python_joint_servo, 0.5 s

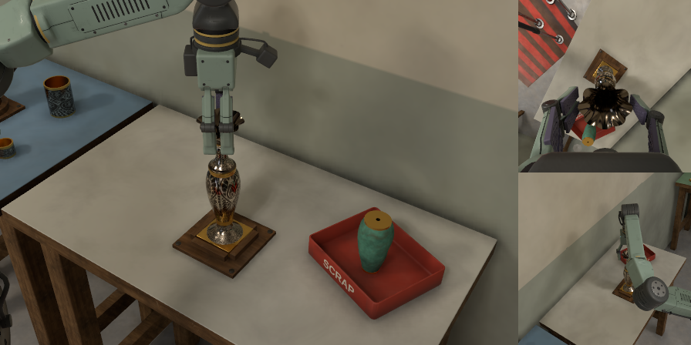R joints -51 118 71 93 59 105 2, 685 -26 1042, 0 0 -100, 81 59 0, 83. Torso joints 577. Base. Camera 58 -570 1604, 63 47 -62, 60 -80 0
arm.servo_j([-0.894, 2.060, 1.231, 1.629, 1.038, 1.840, 0.043])
arm.gripper.move(0.083)
torso.move(0.577)
base.move(0.000, 0.000, 0.000)

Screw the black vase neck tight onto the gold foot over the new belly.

arm.servo_j([-0.899, 2.068, 1.236, 1.631, 1.033, 1.831, -1.001])
